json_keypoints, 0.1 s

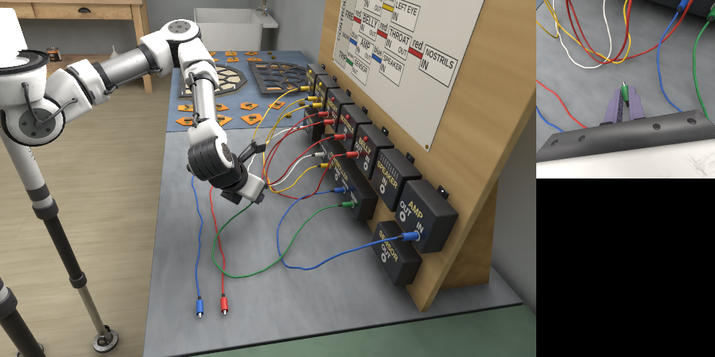R 691 -71 59, 47 44 -76, 68 -73 0, 12. Base. Camera 574 -711 574, 18 79 -58, 98 -19 5
{"arm": {"points": [634.3, -124.1, 150.4, 680.0, -59.6, 58.8, 701.7, -82.8, 58.8]}, "base": [0.0, 0.0, 0.000]}

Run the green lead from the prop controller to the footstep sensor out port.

{"arm": {"points": [658.3, -160.6, 152.1, 717.2, -109.1, 60.6, 728.4, -125.7, 60.6]}, "base": [0.2, 0.0, 0.000]}
